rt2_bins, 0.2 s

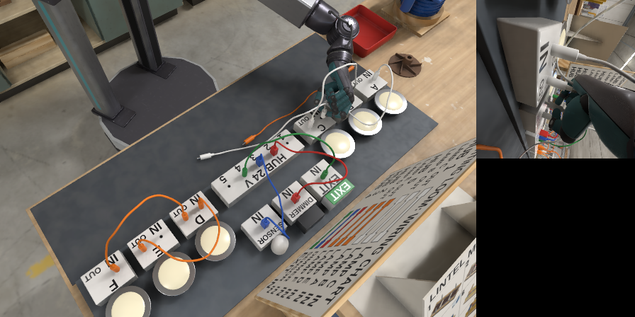R 793 -193 62, -31 -84 -45, 93 -37 5, 0, tips 14 38 104, 19 57 103, 7 32 71, -8 28 65, -17 31 57. Base. Camera 847 -764 769, -22 43 -87, 88 48 1

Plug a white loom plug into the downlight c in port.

0 129 128 132 129 126 127 255 128 128 128 128 128 128 128 128 128 128 128 128 128 128 128 128 128 128
